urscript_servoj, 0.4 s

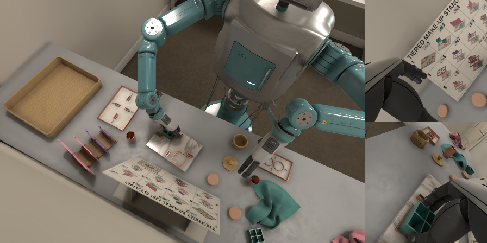R joints 81 30 -102 68 124 -51 -76, 507 -124 40, -1 -1 -100, -10 100 0, 45, tips 16 16 124, 24 76 126, 6 76 125. L joints 120 56 -105 120 69 -72 69, 497 225 299, 0 0 -100, -100 0 0, 96, tips 15 12 123, 23 -106 124, 6 -106 125. Torso joints 330. Base. Camera 835 148 1009, -37 -24 -90, -63 78 6
servoj([1.4073, 0.5269, -1.7845, 1.1859, 2.1620, -0.8911, -1.3335]) # right
rq_move(136) # right
set_thumb([0.016, 0.016, 0.124]) # right
set_index([0.024, 0.076, 0.126]) # right
set_middle([0.006, 0.076, 0.125]) # right
servoj([2.0879, 0.9710, -1.8284, 2.0958, 1.2128, -1.2553, 1.2004]) # left
rq_move(0) # left
set_thumb([0.015, 0.012, 0.123]) # left
set_index([0.023, -0.106, 0.124]) # left
set_middle([0.006, -0.106, 0.125]) # left
set_torso([0.330])
set_base([0.000, 0.000, 0.0000])

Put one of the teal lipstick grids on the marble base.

servoj([1.4063, 0.5259, -1.7849, 1.1853, 2.1601, -0.8903, -1.3320]) # right
rq_move(120) # right
set_thumb([0.016, 0.012, 0.124]) # right
set_index([0.024, 0.078, 0.125]) # right
set_middle([0.006, 0.078, 0.125]) # right
set_base([0.000, 0.000, 0.0001])
